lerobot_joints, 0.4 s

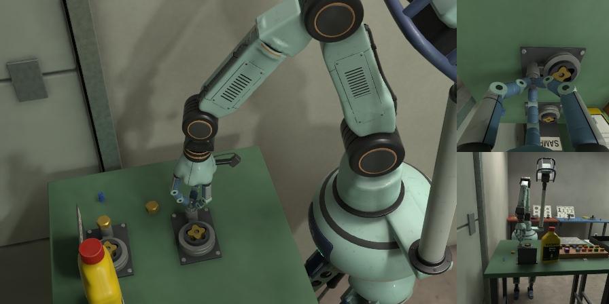R joints 11 8 129 6 29 -75, 369 -70 85, 12 0 -99, 50 86 6, 8, tips 0 -11 146, 11 6 146, -11 6 146. Torso joints 291. Base. Camera 507 820 1172, -17 -67 -72, -97 25 -1
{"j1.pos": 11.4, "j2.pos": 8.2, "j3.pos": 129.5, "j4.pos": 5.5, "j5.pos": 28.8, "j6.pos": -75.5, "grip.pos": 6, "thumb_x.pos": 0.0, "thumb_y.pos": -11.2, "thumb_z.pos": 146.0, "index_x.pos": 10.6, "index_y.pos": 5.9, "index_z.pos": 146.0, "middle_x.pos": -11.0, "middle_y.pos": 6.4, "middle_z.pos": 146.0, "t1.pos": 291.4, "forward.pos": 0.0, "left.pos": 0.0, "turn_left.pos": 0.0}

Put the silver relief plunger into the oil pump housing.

{"j1.pos": 10.5, "j2.pos": 12.1, "j3.pos": 124.2, "j4.pos": 2.4, "j5.pos": 36.0, "j6.pos": -71.8, "grip.pos": 0, "thumb_x.pos": 0.0, "thumb_y.pos": -3.2, "thumb_z.pos": 142.2, "index_x.pos": 0.7, "index_y.pos": 0.1, "index_z.pos": 140.2, "middle_x.pos": -0.1, "middle_y.pos": 0.6, "middle_z.pos": 140.2, "t1.pos": 291.4, "forward.pos": 0.1, "left.pos": 0.0, "turn_left.pos": 0.0}
